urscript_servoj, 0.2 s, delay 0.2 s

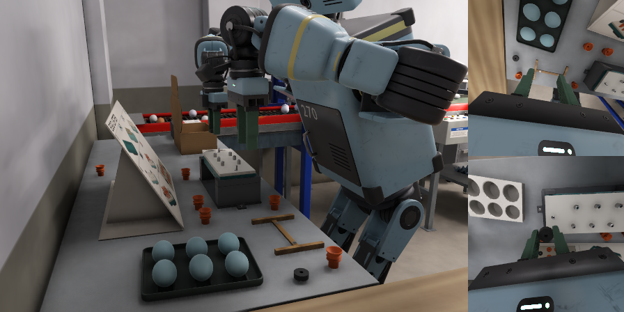R joints 138 44 -112 127 -77 76 67, 378 -175 165, 1 0 -100, -18 98 0, 27. L joints 115 61 -74 114 100 -107 55, 423 308 239, -1 0 -100, -1 -100 0, 46. Torso joints 453. Base. Camera 643 988 404, -26 -93 -27, -96 28 -2
servoj([2.4081, 0.7632, -1.9615, 2.2157, -1.3360, 1.3323, 1.1759]) # right
rq_move(193) # right
servoj([2.0082, 1.0666, -1.2926, 1.9954, 1.7534, -1.8728, 0.9556]) # left
rq_move(148) # left
set_torso([0.453])
set_base([0.000, 0.000, 0.0000])

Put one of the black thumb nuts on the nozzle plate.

servoj([2.3759, 0.7125, -1.9642, 2.2420, -1.3696, 1.2986, 1.1962]) # right
rq_move(206) # right
servoj([2.0103, 1.0683, -1.2907, 1.9969, 1.7550, -1.8737, 0.9555]) # left
set_base([0.000, 0.000, 0.0001])
